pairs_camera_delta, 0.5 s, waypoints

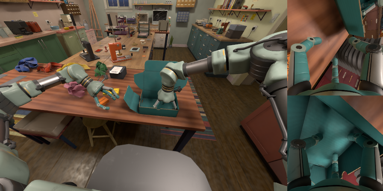R 120 77 583, 0 74 68, -7 67 -74, 72, tips 0 -44 147, 38 22 146, -38 22 146. L -182 31 562, 72 62 30, 66 -51 -55, 80, tips 0 48 147, 41 -24 147, -41 -24 147. Base. Camera 469, 0 -73 -68

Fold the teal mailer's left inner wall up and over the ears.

R: position x=-1 y=+14 z=+10 rotation rx=+0.2 ry=-0.2 rz=-0.2 grip=+4 thumb thumb_x=+0 thumb_y=+0 thumb_z=-1 index index_x=-5 index_y=-1 index_z=+1 middle middle_x=-13 middle_y=+2 middle_z=+2 | L: position x=+102 y=+5 z=-7 rotation rx=+1.7 ry=+5.6 rz=-7.4 grip=+1 thumb thumb_x=+0 thumb_y=-1 thumb_z=+0 index index_x=+0 index_y=+0 index_z=+1 middle middle_x=+0 middle_y=+0 middle_z=+0 | base forward=+0 left=+0 turn_left=+0.0
